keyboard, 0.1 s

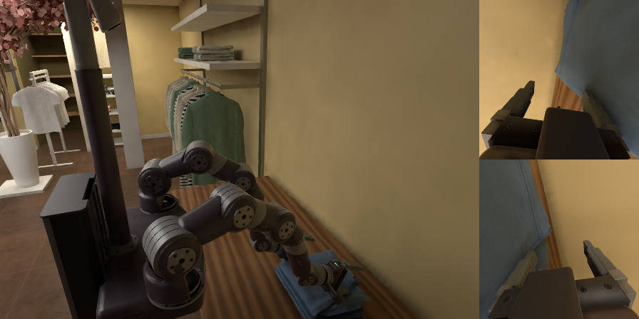R 397 764 784, 87 40 28, 38 -92 12, 93. L 264 763 948, 87 40 28, -38 92 -13, 94. Base. Camera 877, 0 36 93, 100 1 0

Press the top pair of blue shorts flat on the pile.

-
